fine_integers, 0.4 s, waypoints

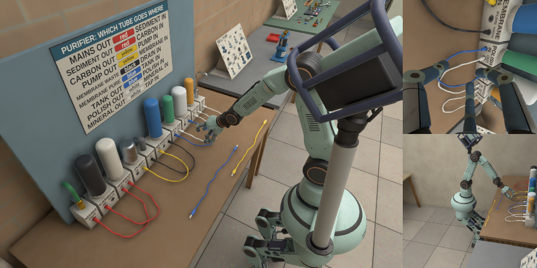R 513 -42 930, 67 -5 -74, 65 -43 62, 46, tips 0 -52 147, 18 11 146, -18 11 146. Base. Camera 48 754 1766, 37 -63 -68, -86 -51 0
51333,-4225,92963,22095,13570,8057,4619,0,-5218,14690,1752,1068,14626,-1769,1053,14623,0,0,0

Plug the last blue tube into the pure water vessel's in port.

47476,-5673,92094,19411,18767,4432,4628,0,-5240,14691,1780,1077,14637,-1780,1052,14619,24,0,0
